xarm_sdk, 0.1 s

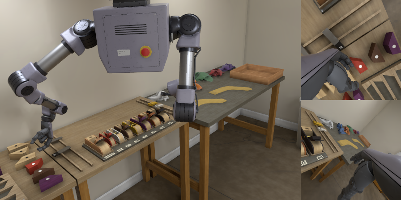R 330 -195 1021, 7 -13 -99, 94 -32 11, 96, tips 15 -12 123, 26 105 124, 5 106 125, -16 106 122, -40 102 103. L 11 577 971, -74 52 -43, -34 26 90, 44, tips 15 -17 125, 23 -77 126, 5 -76 125, -11 -40 66, -27 -37 60. Base. Camera -1124 -194 1698, 91 12 -39, 10 -99 -6
right.set_servo_cartesian([330.4, -195.4, 1021.5, 173.6, 5.5, 70.4])
right.set_gripper_position(850)
right.move_thumb(15.0, -12.1, 123.1)
right.move_index(25.9, 105.4, 124.4)
right.move_middle(5.0, 106.3, 125.3)
right.move_ring(-16.1, 106.2, 121.7)
right.move_little(-39.7, 102.0, 103.2)
left.set_servo_cartesian([11.2, 576.6, 970.7, 115.3, -0.7, -125.5])
left.set_gripper_position(393)
left.move_thumb(14.8, -17.1, 124.6)
left.move_index(23.2, -76.7, 125.8)
left.move_middle(5.0, -76.2, 125.3)
left.move_ring(-11.3, -40.0, 66.1)
left.move_little(-27.0, -37.4, 59.7)
base.move(0.0, 0.0, 0.0)

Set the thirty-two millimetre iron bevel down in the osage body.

right.set_servo_cartesian([330.3, -195.8, 1021.7, 173.6, 5.5, 70.4])
right.move_thumb(15.0, -12.0, 123.1)
left.set_servo_cartesian([9.8, 577.0, 967.2, 116.8, -7.9, -131.3])
left.set_gripper_position(394)
left.move_thumb(14.6, -17.1, 124.5)
left.move_index(23.0, -76.5, 125.2)
left.move_middle(5.0, -76.0, 125.3)
left.move_ring(-11.3, -39.9, 66.4)
left.move_little(-27.0, -37.5, 60.2)
base.move(0.0, -0.1, 0.0)
